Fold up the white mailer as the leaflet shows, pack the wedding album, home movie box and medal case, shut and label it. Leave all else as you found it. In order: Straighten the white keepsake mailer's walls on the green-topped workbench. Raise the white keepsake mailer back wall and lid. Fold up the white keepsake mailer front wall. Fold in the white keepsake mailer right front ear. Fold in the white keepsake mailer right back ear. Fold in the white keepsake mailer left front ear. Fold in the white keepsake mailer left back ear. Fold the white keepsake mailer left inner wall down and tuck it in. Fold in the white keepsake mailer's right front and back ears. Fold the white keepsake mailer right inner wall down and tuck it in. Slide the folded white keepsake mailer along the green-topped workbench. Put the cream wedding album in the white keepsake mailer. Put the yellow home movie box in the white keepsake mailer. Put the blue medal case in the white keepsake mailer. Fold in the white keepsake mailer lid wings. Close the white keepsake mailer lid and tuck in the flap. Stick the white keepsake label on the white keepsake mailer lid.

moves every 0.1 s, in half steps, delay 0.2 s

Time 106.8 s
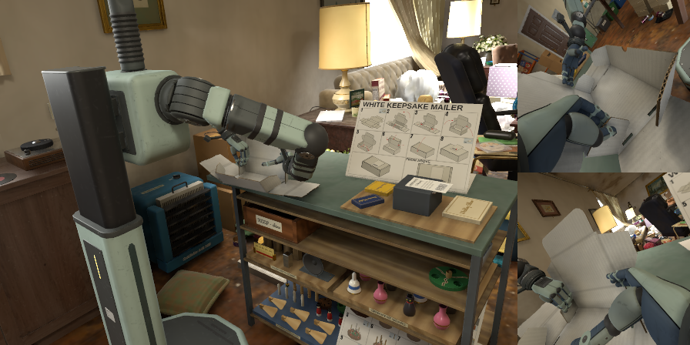C520 R503612591423521560562500579080t513480598i517598600m503599600r490599597e524566483 L470625624505600506421500562000t514467604i518456605m504459605r491462601e391544623

hold
R496498496t500501500i501503498
R493498493t500499500i500501498m500501499r500501500
Rt500499500i500501498
Ri500502498
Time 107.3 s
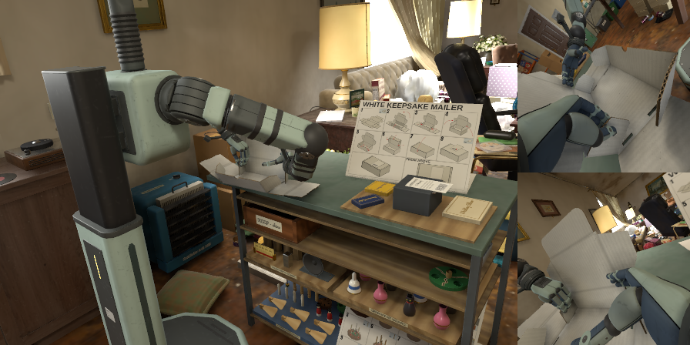C520 R503612590423521560562500579080t513480598i517598600m503599600r490599597e524566483 L470625624505600506421500562000t514467604i518456605m504459605r491462601e391544623

Ri500503497
Ri500503497
Rt500503501i500497501m500499501r500496502 Lt495477489r501506496
Rt500506503i500488504m500495503r500493504
Rt500509505m500492505r500490505
Rt500510505m500490505r500489504 Lr500505496
